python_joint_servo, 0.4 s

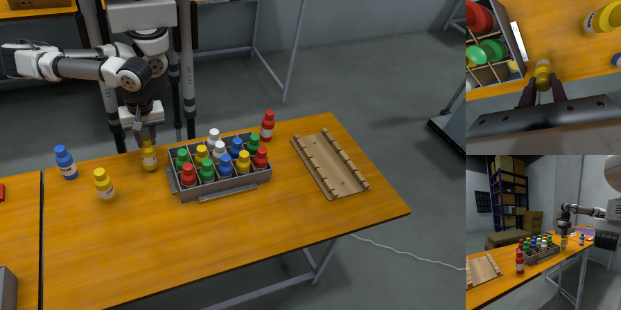R joints 84 102 -67 134 -65 98 55, 541 -76 121, 0 0 -100, -1 -100 0, 27. Torso joints 595. Base. Camera 1255 -124 824, -62 28 -73, 34 94 6
arm.servo_j([1.470, 1.772, -1.165, 2.345, -1.143, 1.708, 0.956])
arm.gripper.move(0.027)
torso.move(0.595)
base.move(0.000, 0.000, 0.000)

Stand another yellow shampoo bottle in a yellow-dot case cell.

arm.servo_j([1.363, 1.906, -1.035, 2.230, -0.974, 1.752, 1.025])
arm.gripper.move(0.021)
